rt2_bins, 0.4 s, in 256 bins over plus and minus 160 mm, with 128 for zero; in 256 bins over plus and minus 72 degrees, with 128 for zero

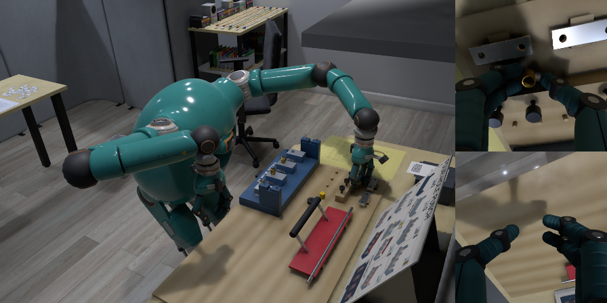R 349 -344 144, -1 -1 -100, 30 95 -1, 28, tips 0 -23 145, 12 22 146, -12 21 146. L 607 132 34, 0 -1 -100, -25 -97 0, 21, tips 0 20 146, 12 -18 147, -12 -19 146. Base. Camera 886 -1003 852, -50 70 -52, 84 54 -7

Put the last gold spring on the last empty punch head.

0 128 128 128 128 128 128 198 128 128 128 128 128 128 128 128 128 128 128 128 128 128 128 230 128 124 128 128 132 128 128 132 128 128 128 128
